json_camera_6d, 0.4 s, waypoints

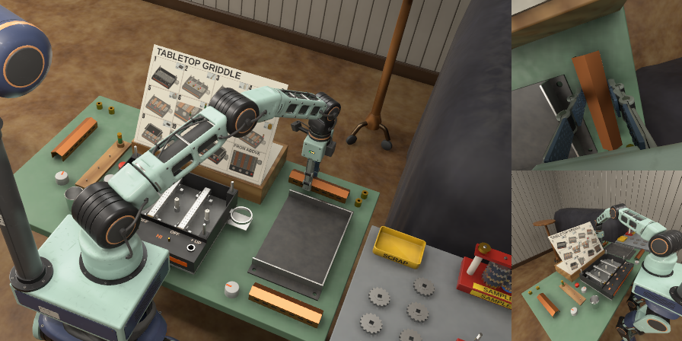R 169 27 1728, -7 71 70, 43 -61 67, 40. Base. Camera 1241, 8 -71 -70
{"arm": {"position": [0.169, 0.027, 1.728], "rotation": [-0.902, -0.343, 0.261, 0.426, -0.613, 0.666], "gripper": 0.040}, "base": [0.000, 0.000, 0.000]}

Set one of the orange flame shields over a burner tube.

{"arm": {"position": [0.171, -0.006, 1.685], "rotation": [-0.895, -0.356, 0.271, 0.441, -0.601, 0.667], "gripper": 0.036}, "base": [0.000, 0.000, 0.000]}
